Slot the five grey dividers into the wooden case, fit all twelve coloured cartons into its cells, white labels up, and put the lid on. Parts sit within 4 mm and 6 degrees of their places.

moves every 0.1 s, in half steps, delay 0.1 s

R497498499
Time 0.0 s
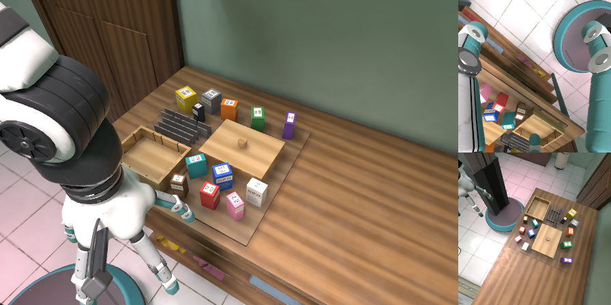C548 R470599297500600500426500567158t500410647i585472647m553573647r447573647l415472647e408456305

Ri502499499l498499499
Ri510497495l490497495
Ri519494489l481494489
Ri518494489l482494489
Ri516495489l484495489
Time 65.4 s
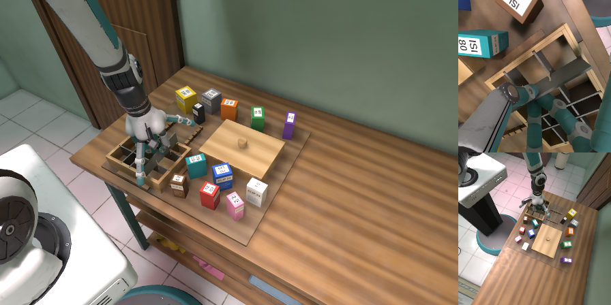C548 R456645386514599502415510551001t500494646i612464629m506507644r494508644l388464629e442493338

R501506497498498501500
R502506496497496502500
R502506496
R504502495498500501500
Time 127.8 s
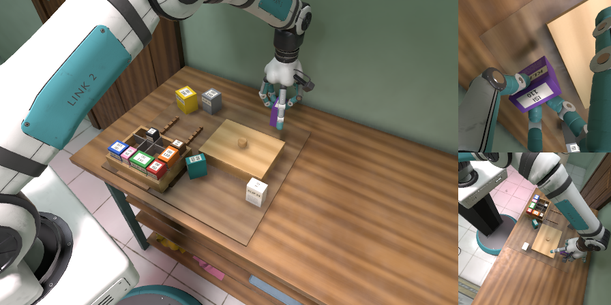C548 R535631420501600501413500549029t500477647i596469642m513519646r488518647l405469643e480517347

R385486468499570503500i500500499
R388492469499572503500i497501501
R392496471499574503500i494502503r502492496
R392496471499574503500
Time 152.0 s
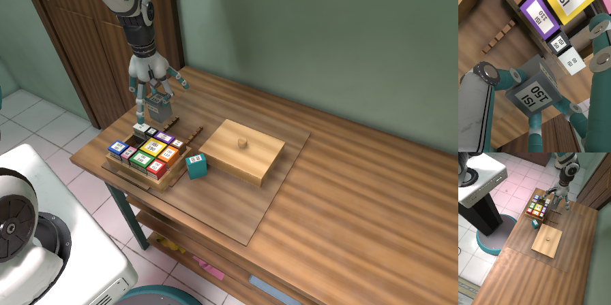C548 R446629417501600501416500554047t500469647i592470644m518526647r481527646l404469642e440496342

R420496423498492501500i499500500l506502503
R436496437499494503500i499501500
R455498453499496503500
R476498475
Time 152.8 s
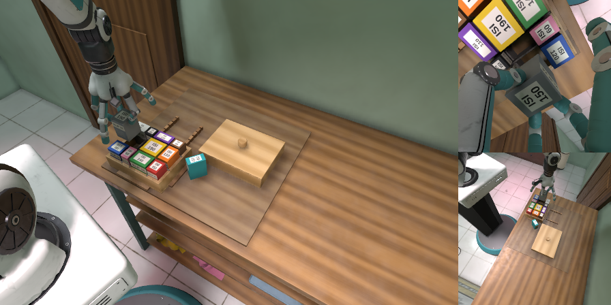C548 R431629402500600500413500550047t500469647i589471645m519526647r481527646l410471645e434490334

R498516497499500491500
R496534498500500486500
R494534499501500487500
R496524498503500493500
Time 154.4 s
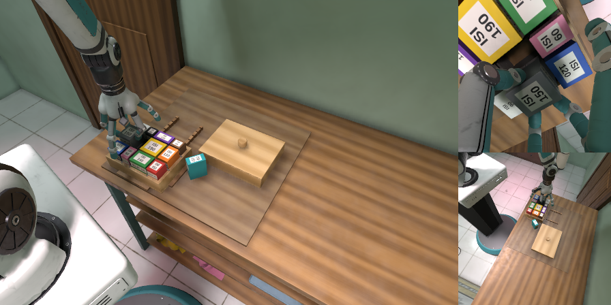C548 R432647402500600499413501550047t500469647i589471645m519526647r481526646l410471645e434499346

R501510497
R501504497
R501500497
hold
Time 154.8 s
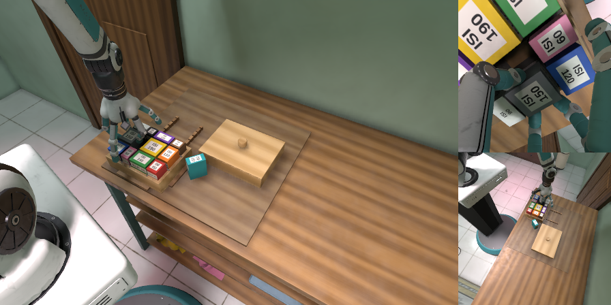C548 R432648402500600499413501550047t500469647i589471645m519526647r481526646l410471645e434500347

hold
R501500497t500505498m499495498r500497499
Rt500501500m500499500r500499500
Rt500499500m500501500r500501500
R501492497m501501500r499501500
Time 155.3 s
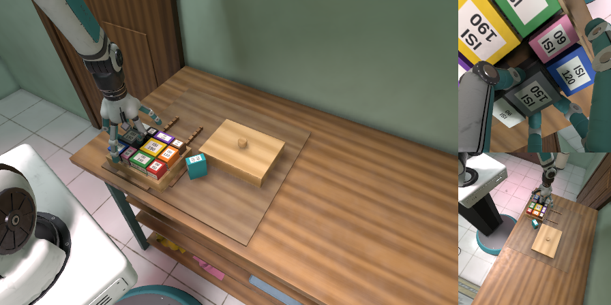C548 R432649402500600499413501550049t500468647i589471645m519527647r481527646l410471645e434500347

R501472497t500499500
R506456494500502500500i502499499m502501500r499501500l499500499
R533466481500510500500t500496500i503499499m503503500r497503500l497499499
R564486470500520500500t500496499i512496493l489496494
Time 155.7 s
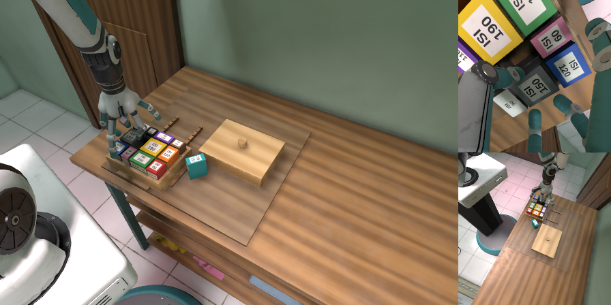C548 R434642401500600499415501553053t500466647i590471644m521528647r480529646l409471644e435496343

R590496462500532500500i516495491m501502499r499501500l487496492
R604498455500540500500l485495490
R613498449502548499500i513496491l488496491
R613498449502550499500i508497493l490497492
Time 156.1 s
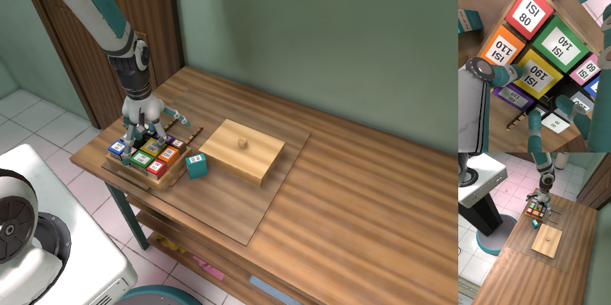C548 R456642392499600499434500575058t500463646i606466635m522530646r479530646l393465635e446493338

R608498452502546499500i506498494
R598498456501540497500
R579498464499528498500l498499498
R557498474499516498500i502499499
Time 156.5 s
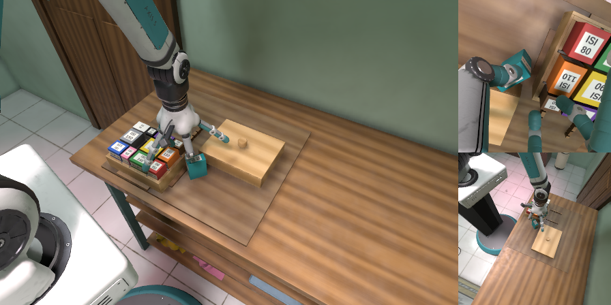C548 R479642382499600500460500592058t500463646i612464629m522530646r479530646l388464630e457492334

R529500486i501500500
R508500494
R501498497500500500500
hold
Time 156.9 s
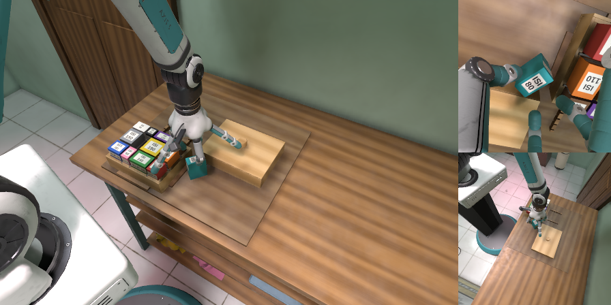C548 R481642381500600500461500592058t500463646i613464629m522530646r479530646l388463629e458493333

hold
R501502497502502499500t500501500m500499500r500499500
R501506497t500504500m498497500r502497500
R501506497
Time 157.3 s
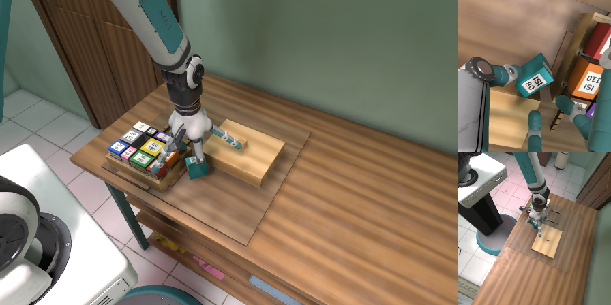C548 R481643381500600500462500593056t500464646i613464630m521529646r479529646l388463629e459493333

R501506497t500504500m498497500r502497500
R501508497t500504500m498497500r502497500
R501510497t500504500m498497500r502497500
R499516498t500504500m498497500r502497500
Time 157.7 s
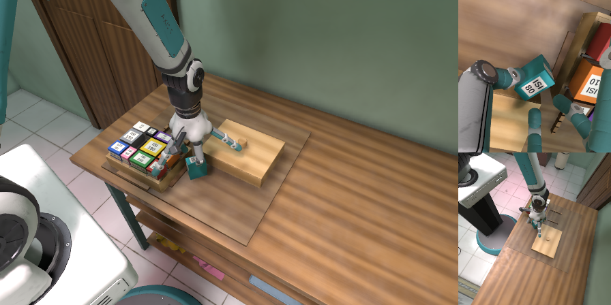C548 R481645381500600500462500593047t500469646i613464630m519526646r482525646l388463629e459494335

R499524498t500504500m498497500r502497500
R501522497t500504500m498497500r502497500
R501514497t500504500m498497500r502497500
R501506497t500504500m498497500r502497500
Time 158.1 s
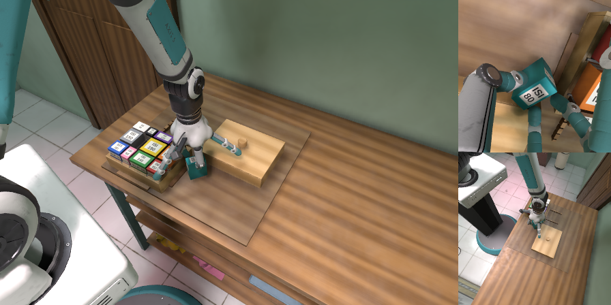C548 R481650381500600500462500593038t500474646i613464630m517522646r484522646l388463629e461497338

Rt500504500m497497500r502497500
Rt500504500m497497500r502497500
Rt500504500m497497500r503497500
Rt500504500m498497500r503497500
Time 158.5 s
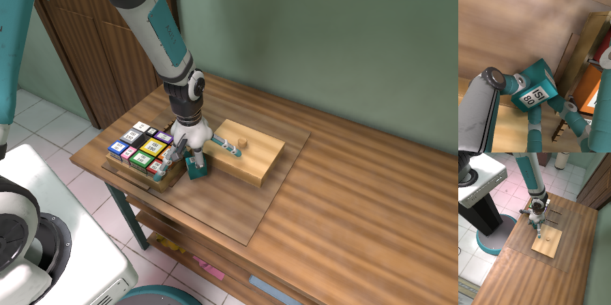C548 R481650381500600500462500593030t500479646i613464630m514519646r486519646l388463629e461497338

R501494497t500499500m498496500r503496500
R499476498t500501499m500499499r500499499
R497454499t500505497i499500501m498497498r501497498l502501502
R488424501500496500500t500510495i496501504m498496497r502496497l506502505
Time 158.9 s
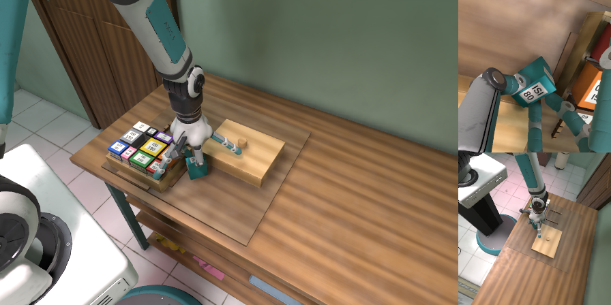C548 R481645382500600501462500593026t500480646i612464630m512517646r488517646l388463629e459494335

R474406505500492500500t500509496i493502506m496495497r504495497
R445406518500478500500i493502506m497496498r503496498l506502505
R415418530500462500500t500495504i503499497m501502503r499502503l495499496
R394442539498446501500t500497504m501501503r499501503l494498495
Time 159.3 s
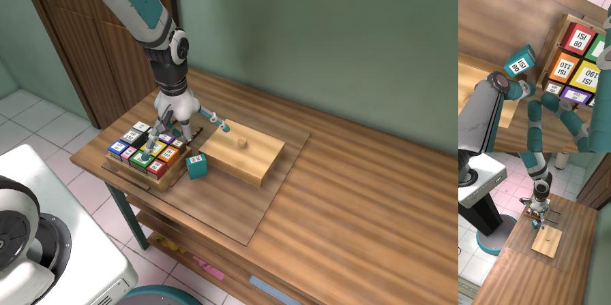C548 R469626386501600501447500585014t500487643i607465635m510513644r490513644l393465634e448485323

R385466543498438501500i506498494m500500503r500500503
R386490542498440501500t500503501m498497501r502497501
R399508536501450502500t500504500m497496500r503496500
R443512519501472502500t500504500m497495499r504495499
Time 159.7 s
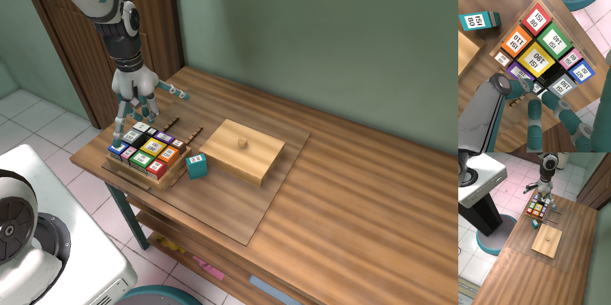C548 R445623395501600500417501556014t500486646i612464629m509513647r491513647l387463629e439485326

R483506504t500505500m497495499r504495499
Rm497496500r503495500
R501498497500500500500t500504500m497496500r503496500
Rt500505500m496496500r504495501
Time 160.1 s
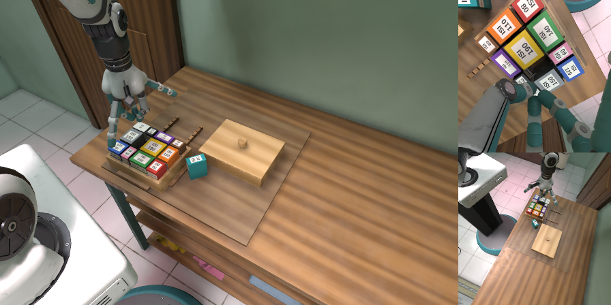C548 R443623396501600500415501552004t500491646i613463629m507508647r493508647l387463629e439486327

R502492496t500495500m501503499r499503499
R512480492500504500500t500491500m503506499r496507499
R529476486500510500500t500487500m505509499r495509498
R554488476500522500500t500488500m506510500r493511500
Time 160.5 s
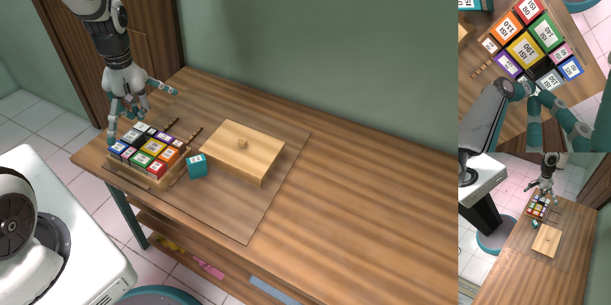C548 R446620395501600500417501555014t500485647i613463629m509512646r491512646l387463629e439484324

R579502467501536502500t500488500m507510500r493511500
R597512462501550502500t500488500m507510500r492511500
R602522461500556500500r495507500
R598538459499554498500
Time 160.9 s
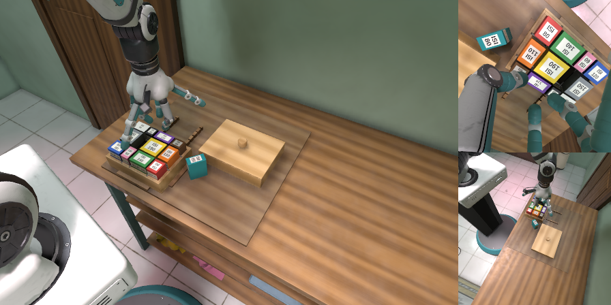C548 R465623387499600500440500580041t500471647i613463629m517522646r483523646l387463629e447484322

R587552464499544498500
R566564473502530499500
R543568481502516499500
R523560487
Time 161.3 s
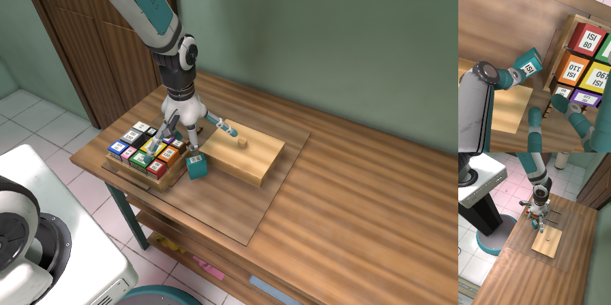C548 R480636382499600500461500592045t500469647i613463629m518524646r482524647l387463629e456490329

R508540494499502498500
R502516496
R501502497
hold
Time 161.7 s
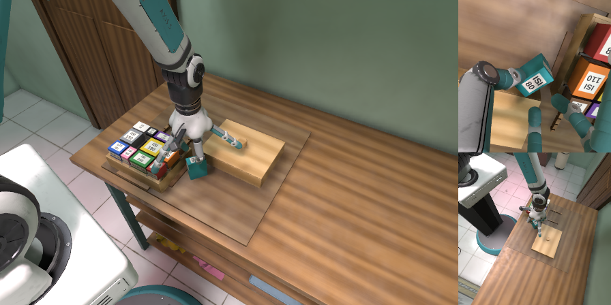C548 R482642381500600500462500593045t500469647i613463629m518524646r482524647l387463629e458493333

hold
R499510498502500499500t500503500m499498500r502497500
R499522498t500505500m497497500r503496500
R501528497t500505500
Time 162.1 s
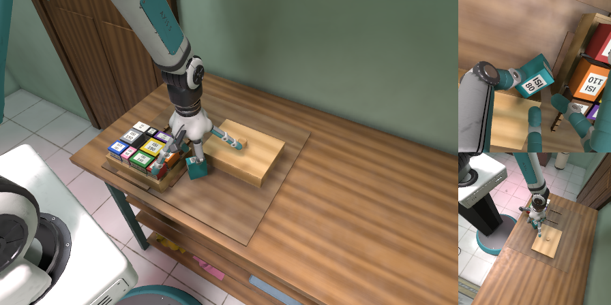C548 R481645381500600500462500593041t500471647i613463629m517523646r484523647l387463629e459494335

R501526497t500505500m497497500r503496500
R501522497t500505500m498496500r503496500
R499514498t500505500m498496500r503496500
R501506497t500505500m498496500r503496500
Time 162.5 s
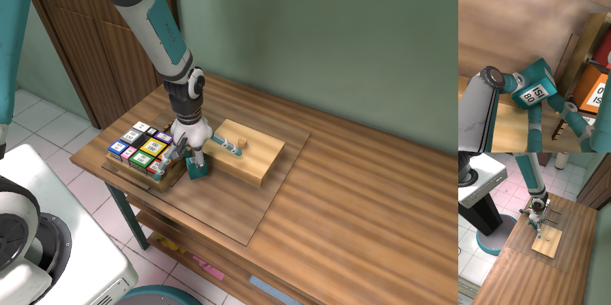C548 R481650381500600500462500593030t500478647i613463629m514519646r487519647l387463629e461497338

R501500497t500505500m497496500r501498500
Rt500501499m500500499r501498499
Rt500504497i499500501m498497498r502496497l502501502
Rt500507496i497501503m497495497r504493496l505502505
R501494497t500509495i494502505m496494497r504493496l506502505
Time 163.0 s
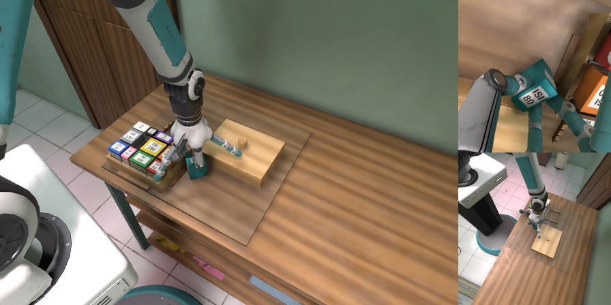C548 R481650381500600500462500593027t500479646i612463629m513518646r488517646l388464630e461497338

R501476497i494502505l506502505
R497452499t500508496i494502505l506502505
R488424503501498502500i494502505l506502505
R473404506500492500500i494502504l506502505
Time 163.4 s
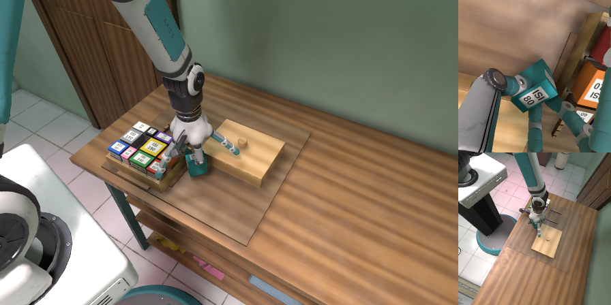C548 R481643382500600500462500592025t500480646i606466635m512518646r488517646l395466636e457492332

R445404518500478500500i494502504l506502504
R415416530500462500500i494502504l503501502
R394442539500446500500i493502504
R385466543498436501500i493502504m498494498r503493497l503501501
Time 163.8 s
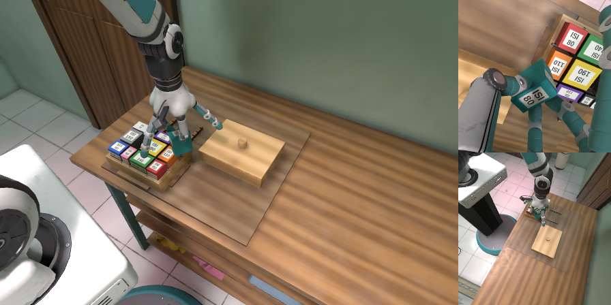C548 R467624387501600501443500582025t500480646i599468640m512518646r488517646l401468640e446484322

R386490542498440501500i493502504
R397508537501450502500
R429530523501468502500i495502503m498494497l505502503
R462542511499486503500l506502503
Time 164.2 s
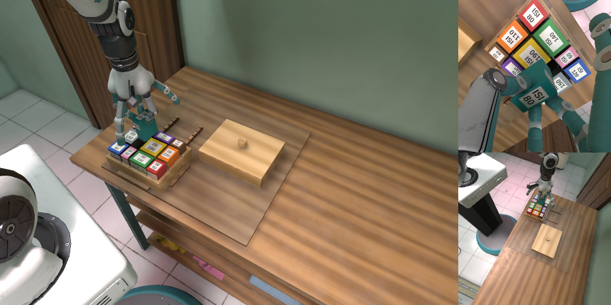C548 R443623396501600500415500553025t500480646i592470644m512517646r488517646l404469642e438486327

R486530504501496502500
R498510501
hold
hold
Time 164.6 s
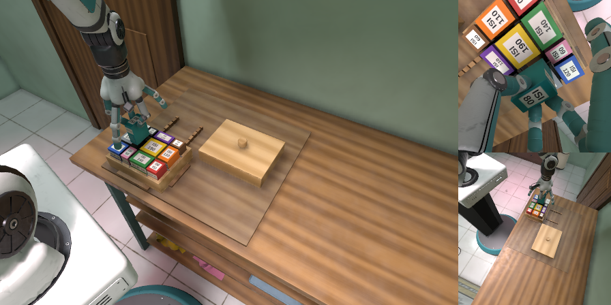C548 R440629397500600501413500550025t500480646i589471645m512517646r489517646l410471645e438488331

R495520496501498490500
R491540497502498482500
R489538498502498484500
R492524498501500490500
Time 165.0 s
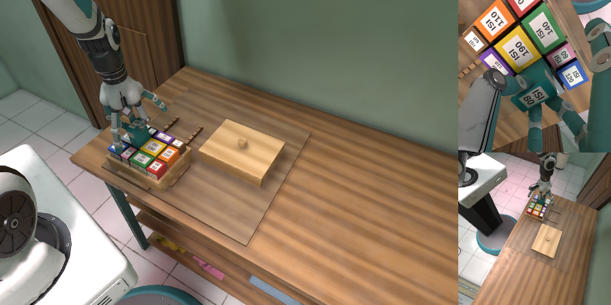C548 R439634397508600501413507549025t500480646i589471645m512517646r489517646l410471645e435491335

R498514497
R501512497
R498506497
R495502496r502492497l501500501
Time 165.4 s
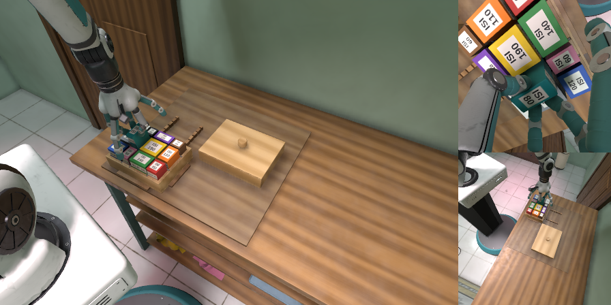C548 R439638397511599501413509549025t500480646i589471645m512517646r489517646l410471645e434492338

R499502496500500507500
R507506496500500514500
R515510497501500516500
R515514497501500516500
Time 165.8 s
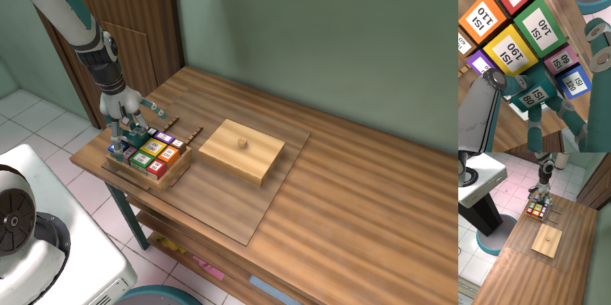C548 R439640397505600501413504549025t500479646i589471645m512517646r488517646l411471645e437493338

R509516499
R504516499
R501512497
R499508496
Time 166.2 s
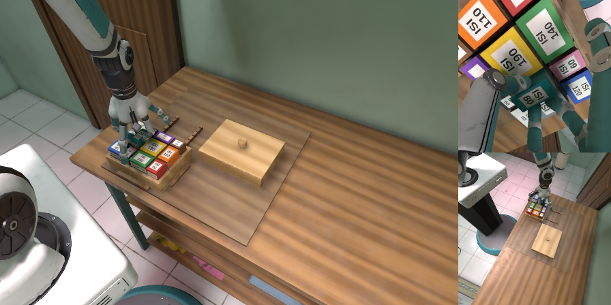C548 R441644397499600501413499549025t500479646i589471645m512517646r488516646l411471646e439495341

hold
hold
Rm499494497
hold
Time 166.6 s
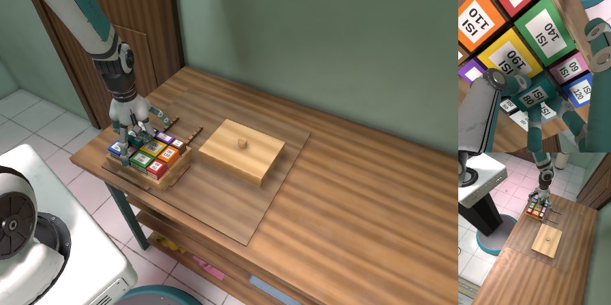C548 R440644397499600501413499549025t500479646i589471645m512517646r488516646l411471646e439495342

Rt500506497m500495498r501494497
Rt500502499m500499499r500498499
R501500497t500499500m500501500r500501500
hold
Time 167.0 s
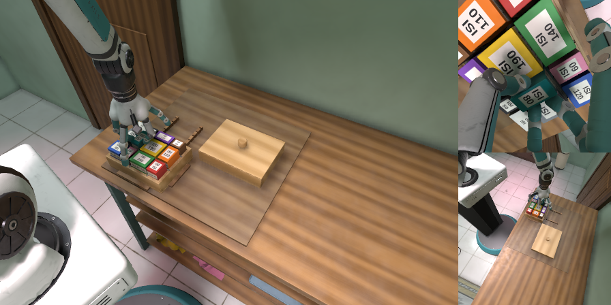C548 R440644397499600501413499549027t500479646i589471645m513518646r488517646l411471646e439495342

R502496499t500499500m501501500r499501500
R511484498500502500500t500499500
R528474498500508500500t500497500m502502500r497502500
R559480499500522500500t500495500i509497495m503503500r496504500l491497495
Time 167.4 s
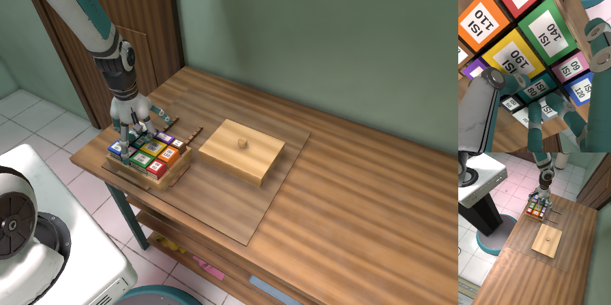C548 R443642397499600501414499551030t500477646i589471645m513519646r487518647l411471646e440494340

R591492500500536500500i513496492m503503501r497504500l487496492
R614498501500550500500i516495490r498503500l487496492
R624498502500562500500i513496491m501502501l487496491
R625498501500570500500t500499500i510497493l488496491
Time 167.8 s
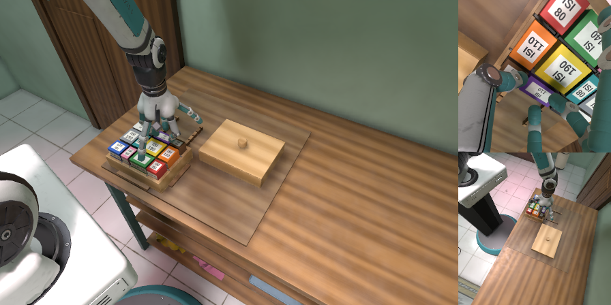C548 R466641398499600501438499578038t500473646i604467636m516522646r484522647l397467637e451495339

R625498501499574498500i508497494l491497492
R625498501499574498500i506498495l494498495
R626498502499570498500
R621500501499562498500
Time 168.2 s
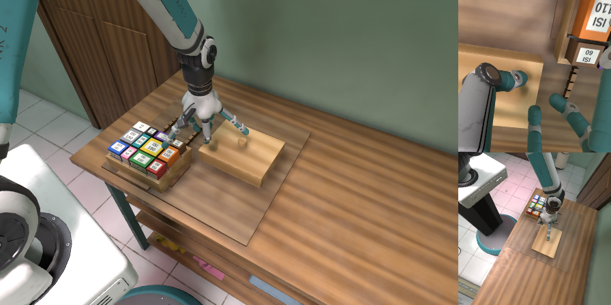C548 R494641398500600500488499599039t500472646i611464631m516522647r484522647l387464629e464500340

R608500500500550500500i503499497
R584504500500534500500
R559508499499520498500
R531506499i502499498
